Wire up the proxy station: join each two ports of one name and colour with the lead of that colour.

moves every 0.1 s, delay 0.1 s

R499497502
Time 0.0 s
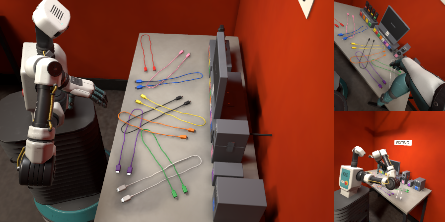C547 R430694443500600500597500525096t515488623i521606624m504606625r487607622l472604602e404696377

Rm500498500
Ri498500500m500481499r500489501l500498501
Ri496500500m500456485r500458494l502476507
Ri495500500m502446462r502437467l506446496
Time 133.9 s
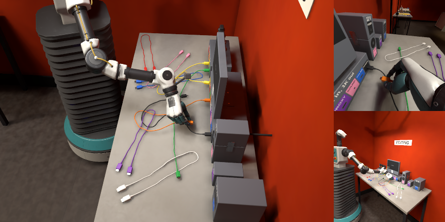C547 R525755478555583488480500402003t515533624i516559626m506544570r491541562l479539556e423707522

R498490560500504500500t502515495i503485494m500500497l500501498
R498491560500504500500t502516494i502484493m500500497r500501497l500501498
R498494561501505500500i502484494m500500497l500501498
R498498561501505500500m500500497r500501498
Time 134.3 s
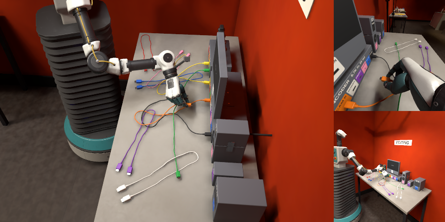C547 R524752502554583485474499403002t516534624i516558625m506544566r490541559l478540553e423717531

R498501560500504500500l500501499
R497503560500503500500
R497503556500503500500m500501499r500501499
R497503552500503500500
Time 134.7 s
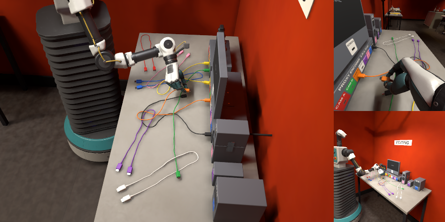C547 R523752526553583482468500405002t516534624i517559625m506544563r490542557l478542551e427728553

R498502544t502510497i500488496r500501499
R498501535500502500500t502506499i500493498
R498500520
R499500508m500500501
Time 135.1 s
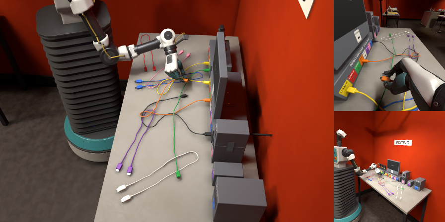C547 R522753544552583480465500406003t516533624i516559625m506545563r490543556l478542551e429733571

hold
hold
hold
hold
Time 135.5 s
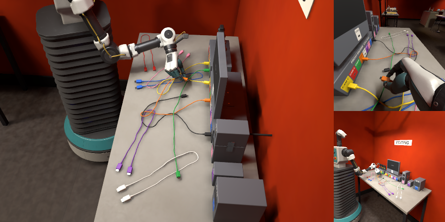C547 R522754546552583480464500407004t517533625i516559626m506545563r490543556l478542551e429733573

B500500501
B497497509
B493491525
B488484541
R498498498 B484479554
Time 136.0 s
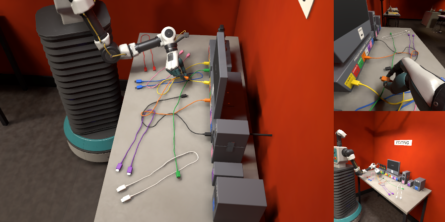C547 R524754550553583482468500405004t517533625i516559626m506545563r490543556l478542551e430733572

B482476562
B481475566
B482476563
B484479555
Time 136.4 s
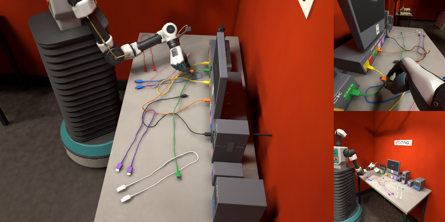C547 R531754563555583492485500401004t517533625i516559626m506545563r490543556l478542551e434733569

B488484542
B493491527
hold
hold
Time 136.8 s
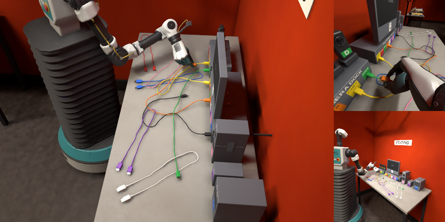C547 R535754574556583499498500400004t517533625i516559626m506545563r490543556l478542551e438733569

hold
hold
hold
hold
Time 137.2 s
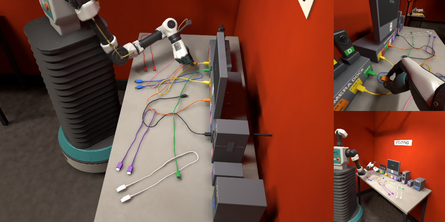C547 R535753576556583499498500400004t517533625i516559626m506545563r490543556l478542551e438733569

hold
hold
hold
hold
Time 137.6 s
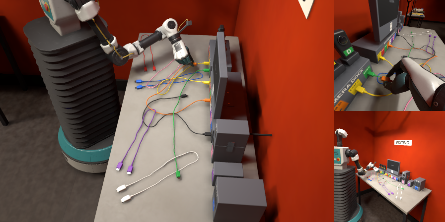C547 R535754575556583499498500400004t517533625i516559626m506545563r490543556l478542551e438733568

R502498515
R504499530500501500500
R507502546
R508506554500502500500
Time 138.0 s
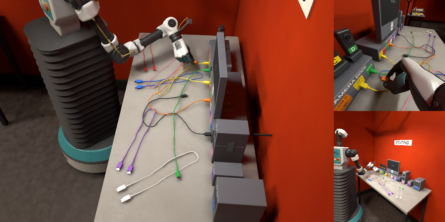C547 R536754581556583499498500400004t517533625i516559626m506545563r490543556l478542551e439733574

R510510554
R512512547500502499500
R516512533
R520508520t501508498i501491497
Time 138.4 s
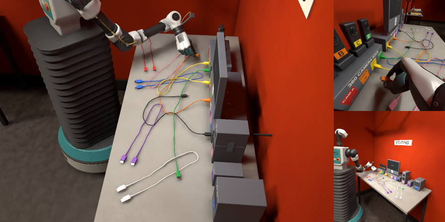C547 R541758601556583497495499400004t517533625i516559626m506545563r490543556l478542551e444727593

R518504508t501510497i501490496
R513501502501500500500t502511497i502488496
R506499499t502510497i502490497m500500499
Rt502507498i501493498
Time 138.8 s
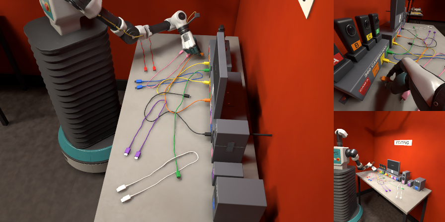C547 R548761606556583497494500400003t516533624i516559625m506545563r490543556l478542551e451720598

Rt501507498
Rm500500501
hold
R500498498500501500500t501508498i501491497
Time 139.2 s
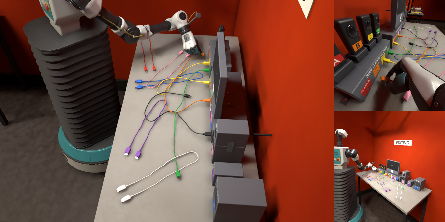C547 R549761606556583497495500400004t517533624i516559625m506545563r490543556l478542551e452720598

R502498494500502500500
R504497490500504500500m500500499
R504497489500504500500
R504497491500503500500
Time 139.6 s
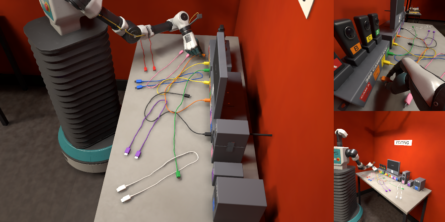C547 R550761603556583495491500400004t517533625i516559625m507545563r490543556l478542551e453719598

R503498495
R502497499
hold
R499498500
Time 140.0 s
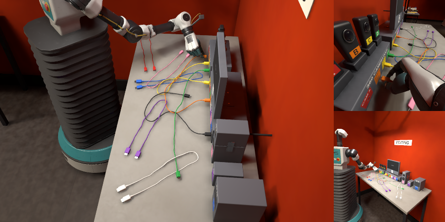C547 R552761602555583494489500401004t517533625i516559625m507545563r490543556l478542551e455718597

R499498500
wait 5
R498498499
hold
hold
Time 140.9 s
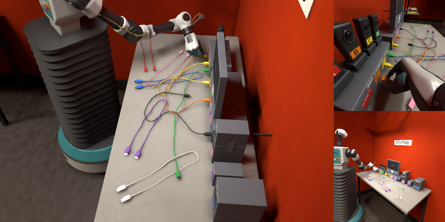C547 R552760601555583494489500401004t517533625i516559625m507545563r490543556l478542551e455718597

hold
R501498501
R503497501
R503497501
R502498500
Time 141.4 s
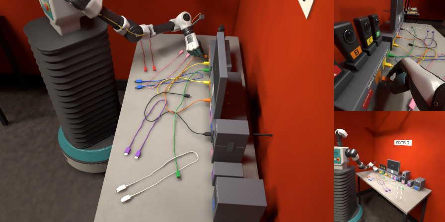C547 R553760601556583494489500401004t517533625i516559625m507545563r490543556l478542551e456718597

R502498500
R502498500
R502498500t502510497i502490497
Rt502512496i502488496
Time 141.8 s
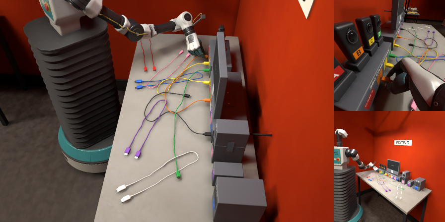C547 R554760601555583494489500401004t516533624i516559625m507545563r490543556l478542551e457716598

Rt503513496i502486495
Rt503515495i503484494
Rt503517494i503482493
R501498500500501499500t504526489i505474487
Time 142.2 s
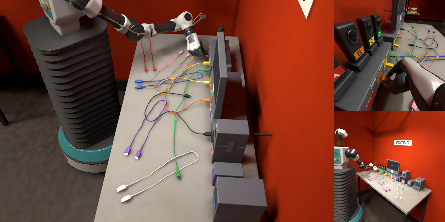C547 R554760601555583494489500401003t516534624i516559625m507545563r490543556l478542551e457716598

R503498501501503498500t505529487i506470485
R504498502502503498500t505530486i506470484
Rt506530487
hold
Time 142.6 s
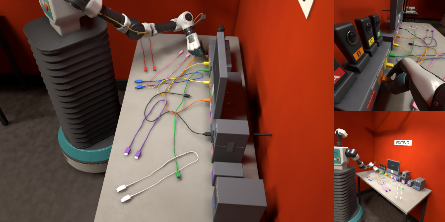C547 R554760602556582493486501401001t515535624i516558625m507545563r490543556l478542551e458715599

hold
R505498501501502498500
R507499502502503497500
R508498503503504497500
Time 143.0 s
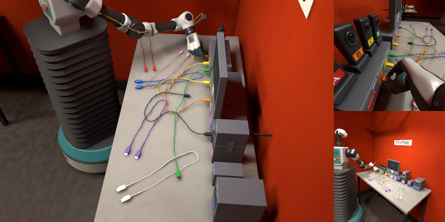C547 R555761602557582493484503401001t514535624i516559625m507545563r490543556l478542551e459714599

R509498503504504497500
Rt509528487
Rt506528486
hold
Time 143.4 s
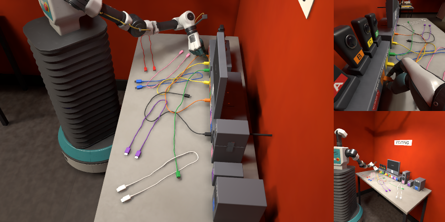C547 R556760602559581493480506402001t512537623i516560625m507545563r490543556l478542551e461712600

hold
R503498502
Rt508526488
hold
R502498502t505514495i503482494
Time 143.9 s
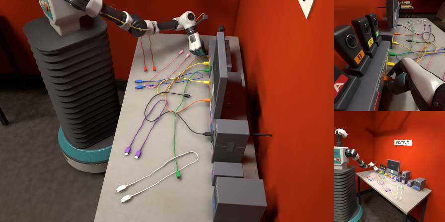C547 R557760602559581493479506402000t511538622i516560626m507545563r490543556l478542551e461711600

R500498500t500500499i500499500
R499498499t500498500i500502500
R499498499t500496500i499503499
R497497500t502492501i500506499m500500502r500499502l500499501
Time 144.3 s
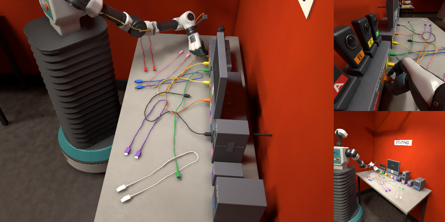C547 R557760602559580493480507402003t510535622i516563626m507545563r490543556l478542551e461712600

R496496500t503491501i499506499m500497504r500497503l500500503
R491493501t503494501i499503500m500500505r500498506l500499503
R484489501500498500500m500500506r500499504l501497504
R479488500500494500500t502499501i500499500m500500503r500500503l501498505
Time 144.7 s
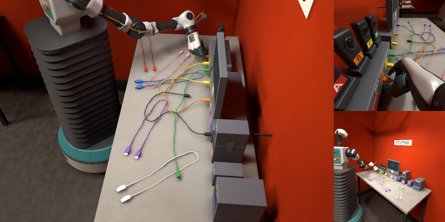C547 R555759602559580494480507402014t513527623i515569625m507544567r490540561l478541554e459714599

R477489499499488500500m500500502r500500502
R477491498499482500500i500499500m500500502r500500502
R476492497499476500500m500501503r500500502l500500502
R476492496500473500500m500500502r500500502
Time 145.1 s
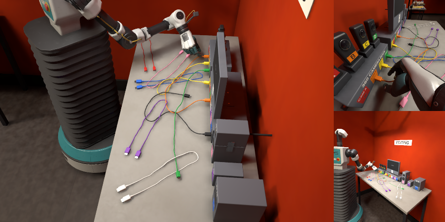C547 R546755602559581505500506400014t515526624i515568625m507544571r490540564l479539559e448725593

R476493496499471500500m499500502r500500502
R478494497499470500500
R479495497499470500500m500500502
R480495496500470500500
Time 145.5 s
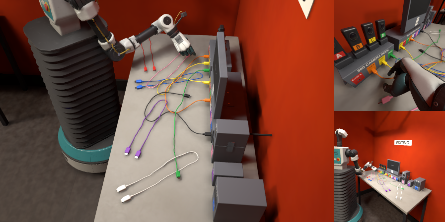C547 R536754601552581527539505408014t515526624i515568625m506544573r490540566l478539560e433734580

R481496496500470500500
R482497497500470499500
R483498497499470499500
R483498497499470500500
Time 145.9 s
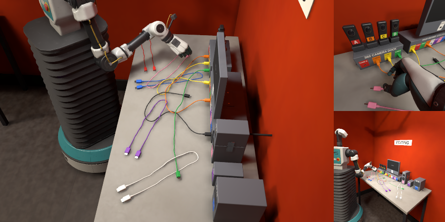C547 R529753600537581546574505433014t515526624i515568625m507544574r490540566l479539560e425737561

R484497497500470500500
R484497496500470500500
R485498495500470500500
R485499495500470500500
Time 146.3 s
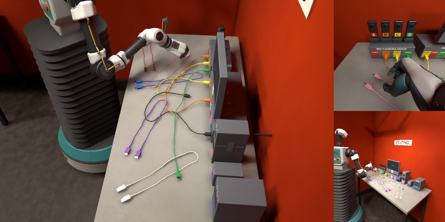C547 R521752599515581556595504469014t515526624i515568625m507544574r490540566l479539560e425731537

R486499495500470500500
R487499494500470500500
R488499493500470500500
R488499493500471500500
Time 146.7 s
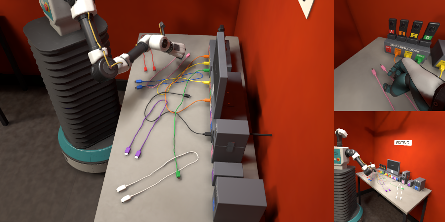C547 R514752597491582557599503511014t515526624i515568625m507544574r490540566l479539560e433713514

R489499493500472499500
R491500492500474499500
R491500492499475500500
R491500492499476500500
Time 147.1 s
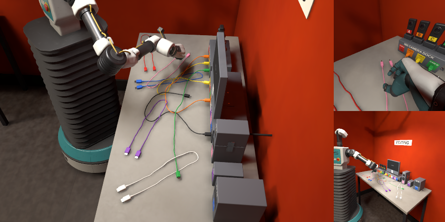C547 R509753593471582550588502548014t515526624i515568625m507544574r490540566l479539560e445692504

R490499492500475500500
R489499492500474499500
R488499491501472499500
R486500489501470500500
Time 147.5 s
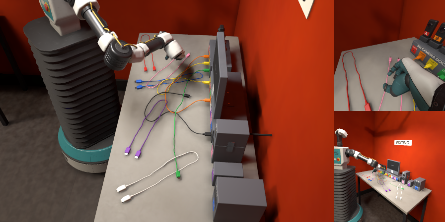C547 R505753589457583536567502575014t515526624i515568625m507544574r490540566l479539560e451686505

R486500488501469500500
R486500487500469500500
R485501486500470500500
R484501486500471500500
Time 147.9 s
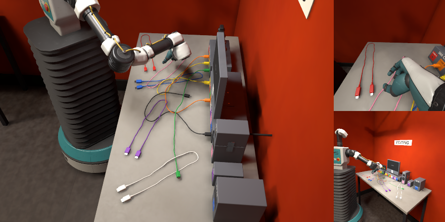C547 R499754583446582516530501596014t515526624i515568625m507544574r490540566l479539560e453695511

R484502486500475500500
R485501486500478500500
R486501487500482500500
R489500490500487500500
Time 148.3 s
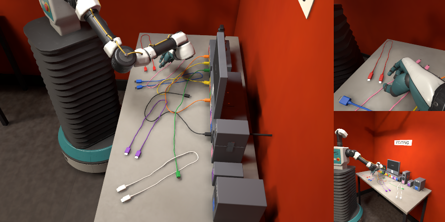C547 R493755576444583498496500600014t515526624i515568625m507544574r490540566l479539560e454702517

R494499495
hold
R499499500499500500500
hold
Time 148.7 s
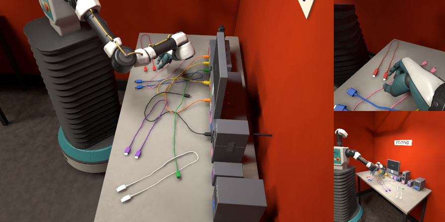C547 R491755574444582493488500599014t515526624i515568625m507544574r490540566l479539560e454703518

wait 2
R500498501
B498499500
B489497501
B476493503
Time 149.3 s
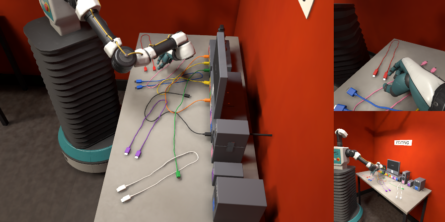C547 R491755574444582493488500599014t515526624i515568625m507544574r490540566l479539560e454703518

B465490505
B458488505
B457487505
B463489504
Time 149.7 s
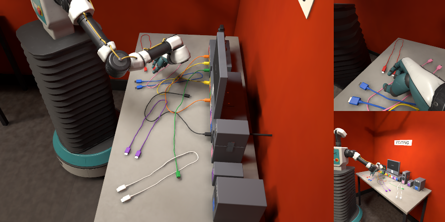C547 R483755564444582492486500599014t515526624i515568625m507544574r490540566l479539560e447702507

R501499504500500500500 B474492503
B488496502
hold
hold
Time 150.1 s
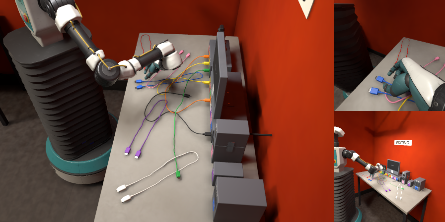C547 R475755554444583492485500599014t515526624i515568625m507544574r490540566l479539560e440703499

hold
hold
hold
hold
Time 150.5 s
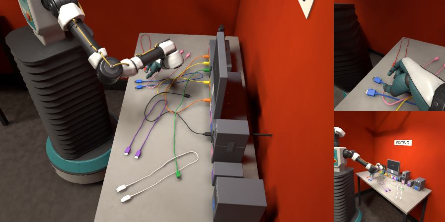C547 R476756556444582491485500599014t515526624i515568625m507544574r490540566l479539560e441703499

hold
hold
R491506503500503500500t500497500i500502500
R483513504500507500500
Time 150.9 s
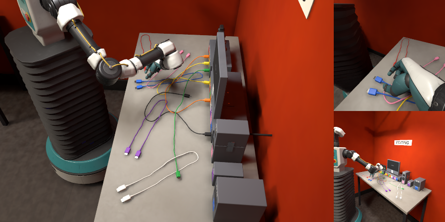C547 R476755556444583492485500599014t515526624i515568625m507544574r490540566l479539560e440703499

R479518503500508500500i500502500
R480518503500508499500
R486517503
R492514502
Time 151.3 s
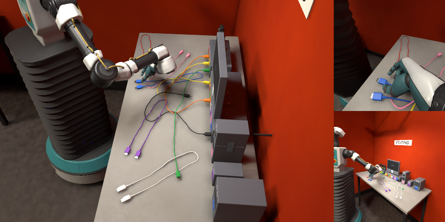C547 R469762557444583497495500600018t515524624i515570625m507544574r490540566l479539560e436701493

R497507502
R499502501
hold
hold
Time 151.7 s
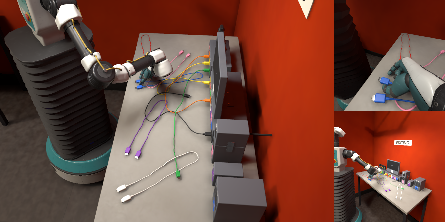C547 R467766558444583498497500600018t515523624i515570625m507544574r490540566l479539560e433704494

hold
hold
R500499501
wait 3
R499500498t500505500i500495500
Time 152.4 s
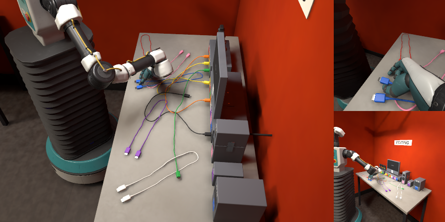C547 R467766558444583498497500600018t515523624i515570625m507544574r490540566l479539560e433704494

R499501497
R499501497t500505500i500495500
Rt499505500i500495500
Ri500494500
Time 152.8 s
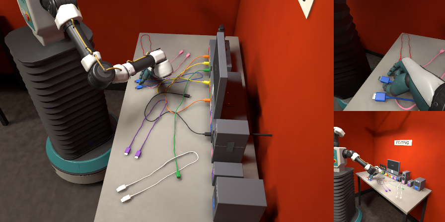C547 R467766557444583498497500600013t516527624i515568626m507544574r490540566l479539560e434703494

Rt499504500i500493500
Rt499505500i500492500
R499500499t499505500i500491499
R499492499t500501499i501494498
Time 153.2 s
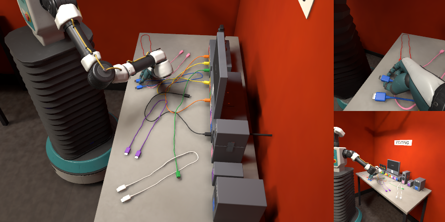C547 R467766557444583499497499600007t515532625i515564627m507544574r490540566l479539560e434703493

R500483500499501500500t501507497i502489496m500500499r500500499l500500499
R502476503496502501500t502515495i503485495m500500497r500500497l501500497
R505475504492504501500t501513496i501490497
R511476506487509501500t501510498i501492498m500500497r500500497l501501497
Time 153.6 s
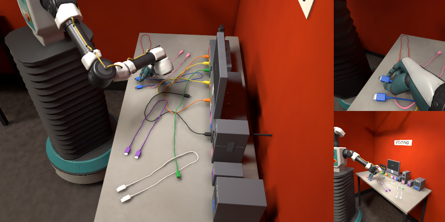C547 R468761557444583497498502600006t515531624i516560626m507544573r490540565l479539559e436698491

R517479507483514501500m500500497r500500497l501500497
R522481508480518501500m500500497r500500497l500500498
R526483508480522499500m500500497r500500497l500500498
R529485506482525497500
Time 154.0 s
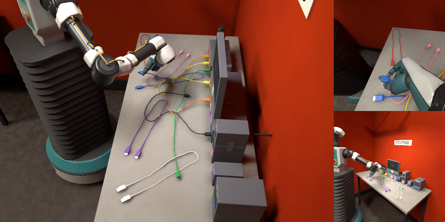C547 R474753559441580489515524596006t515532625i516561626m507544569r491540561l479539555e439695491

R531488503484526495500m500500497r500501498l500501498
R532492500485527494500m500500497
R532495497487528494500t501510497i501490497m500500497
R531496493488529493500t501512496i501488496m500501498r499501499l500501499
